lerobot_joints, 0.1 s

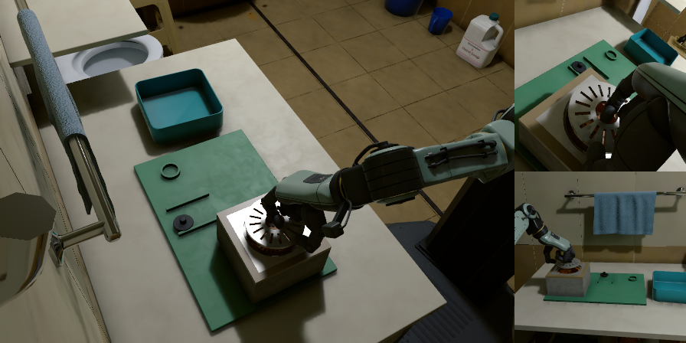R joints 9 9 98 -30 -89 74, 583 -167 132, 15 9 -98, 11 -99 -7, 17, tips 22 30 129, 24 80 131, 8 53 76, -14 51 68. Torso joints 760. Camera 925 119 856, -41 -47 -78, -80 60 6
{"j1.pos": 8.7, "j2.pos": 9.3, "j3.pos": 97.8, "j4.pos": -29.6, "j5.pos": -89.4, "j6.pos": 73.6, "grip.pos": 15, "thumb_x.pos": 22.4, "thumb_y.pos": 30.5, "thumb_z.pos": 129.5, "index_x.pos": 23.6, "index_y.pos": 80.1, "index_z.pos": 131.4, "middle_x.pos": 8.2, "middle_y.pos": 53.5, "middle_z.pos": 76.0, "ring_x.pos": -14.1, "ring_y.pos": 51.3, "ring_z.pos": 67.6, "t1.pos": 759.9}

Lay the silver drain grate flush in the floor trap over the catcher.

{"j1.pos": 8.7, "j2.pos": 9.3, "j3.pos": 97.5, "j4.pos": -29.6, "j5.pos": -89.0, "j6.pos": 73.8, "grip.pos": 2, "thumb_x.pos": 23.7, "thumb_y.pos": 50.5, "thumb_z.pos": 120.7, "index_x.pos": 26.5, "index_y.pos": 60.6, "index_z.pos": 121.4, "middle_x.pos": 8.2, "middle_y.pos": 53.5, "middle_z.pos": 75.9, "ring_x.pos": -14.2, "ring_y.pos": 51.3, "ring_z.pos": 67.5, "t1.pos": 759.9}
